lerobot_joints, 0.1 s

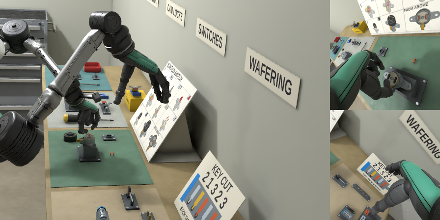R joints 150 76 -89 89 -87 102 -166, 456 -434 360, 0 0 -100, 100 0 0, 96, tips 15 -12 123, 21 106 124, 4 106 125, -13 107 122, -28 104 102. L joints 134 25 -115 113 79 -89 121, 501 77 78, 1 2 -100, -80 -60 -2, 15, tips 17 -25 106, 17 -67 108, 6 -43 74, -10 -40 66, -21 -39 60. Torso joints 176. Base. Camera -86 -1634 762, 43 85 -31, 90 -44 7
{"right_j1.pos": 149.7, "right_j2.pos": 75.8, "right_j3.pos": -88.6, "right_j4.pos": 89.4, "right_j5.pos": -87.5, "right_j6.pos": 101.6, "right_j7.pos": -166.1, "right_grip.pos": 100, "right_thumb_x.pos": 15.0, "right_thumb_y.pos": -12.0, "right_thumb_z.pos": 123.1, "right_index_x.pos": 21.1, "right_index_y.pos": 105.6, "right_index_z.pos": 124.2, "right_middle_x.pos": 4.0, "right_middle_y.pos": 106.3, "right_middle_z.pos": 125.3, "right_ring_x.pos": -12.5, "right_ring_y.pos": 106.7, "right_ring_z.pos": 121.6, "right_little_x.pos": -28.1, "right_little_y.pos": 104.4, "right_little_z.pos": 102.2, "left_j1.pos": 134.0, "left_j2.pos": 25.3, "left_j3.pos": -115.4, "left_j4.pos": 113.1, "left_j5.pos": 79.3, "left_j6.pos": -89.2, "left_j7.pos": 120.6, "left_grip.pos": 16, "left_thumb_x.pos": 16.9, "left_thumb_y.pos": -25.1, "left_thumb_z.pos": 106.5, "left_index_x.pos": 17.2, "left_index_y.pos": -67.0, "left_index_z.pos": 107.6, "left_middle_x.pos": 5.8, "left_middle_y.pos": -43.3, "left_middle_z.pos": 74.0, "left_ring_x.pos": -9.8, "left_ring_y.pos": -39.8, "left_ring_z.pos": 66.2, "left_little_x.pos": -21.2, "left_little_y.pos": -38.7, "left_little_z.pos": 59.9, "t1.pos": 176.4, "forward.pos": 0.0, "left.pos": 0.0, "turn_left.pos": 0.0}

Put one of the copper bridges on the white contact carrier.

{"right_j1.pos": 149.8, "right_j2.pos": 75.7, "right_j3.pos": -88.5, "right_j4.pos": 89.3, "right_j5.pos": -87.5, "right_j6.pos": 101.7, "right_j7.pos": -166.1, "right_grip.pos": 100, "right_thumb_x.pos": 14.9, "right_thumb_y.pos": -12.0, "right_thumb_z.pos": 123.1, "right_index_x.pos": 21.1, "right_index_y.pos": 105.6, "right_index_z.pos": 124.3, "right_middle_x.pos": 3.9, "right_middle_y.pos": 106.3, "right_middle_z.pos": 125.3, "right_ring_x.pos": -12.6, "right_ring_y.pos": 106.7, "right_ring_z.pos": 121.6, "right_little_x.pos": -28.2, "right_little_y.pos": 104.3, "right_little_z.pos": 102.2, "left_j1.pos": 133.5, "left_j2.pos": 27.8, "left_j3.pos": -117.4, "left_j4.pos": 110.0, "left_j5.pos": 81.4, "left_j6.pos": -92.9, "left_j7.pos": 125.6, "left_grip.pos": 14, "left_thumb_x.pos": 16.7, "left_thumb_y.pos": -26.4, "left_thumb_z.pos": 106.2, "left_index_x.pos": 17.1, "left_index_y.pos": -66.8, "left_index_z.pos": 107.3, "left_middle_x.pos": 5.7, "left_middle_y.pos": -43.6, "left_middle_z.pos": 74.3, "left_ring_x.pos": -9.8, "left_ring_y.pos": -39.8, "left_ring_z.pos": 66.3, "left_little_x.pos": -21.0, "left_little_y.pos": -38.7, "left_little_z.pos": 60.0, "t1.pos": 175.9, "forward.pos": 0.1, "left.pos": -0.1, "turn_left.pos": 0.0}
